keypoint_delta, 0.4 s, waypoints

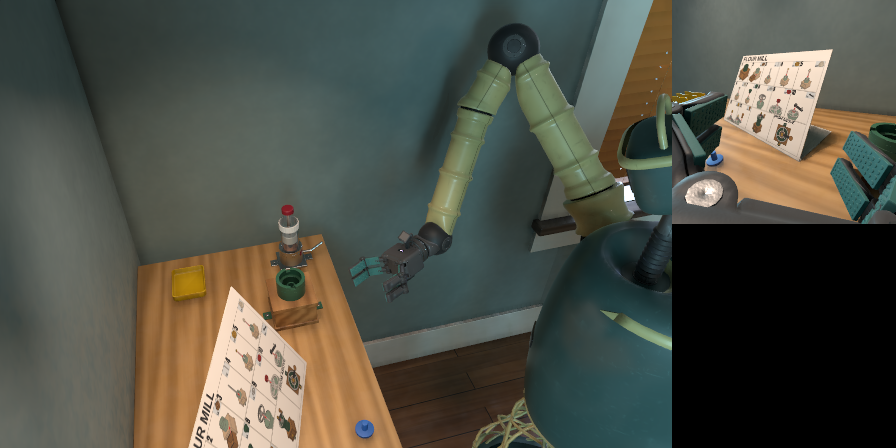R 71 914 880, -76 7 -64, -59 34 73, 112. Base. Camera 1099, 0 64 77, 100 0 0

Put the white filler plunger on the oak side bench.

R485480531487523508505512508 B500500500
